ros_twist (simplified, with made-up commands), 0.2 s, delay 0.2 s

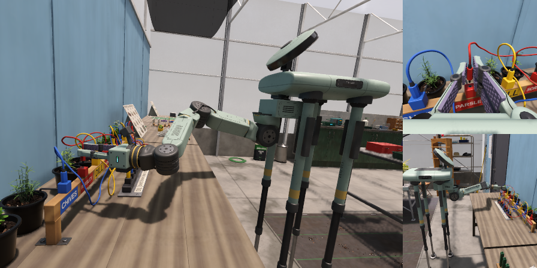R 920 344 996, 97 -24 -3, -24 -97 0, 12. Base. Camera 666 971 1174, -13 -98 -16, -99 12 8

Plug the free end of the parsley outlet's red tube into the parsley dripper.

twist: {linear: {x: -0.001, y: 0.000, z: -0.043}, angular: {x: -0.02, y: 0.01, z: 0.00}}
gripper: {position: 0.000}
cmd_vel: {linear: {x: 0.000, y: 0.000}, angular: {z: 0.00}}
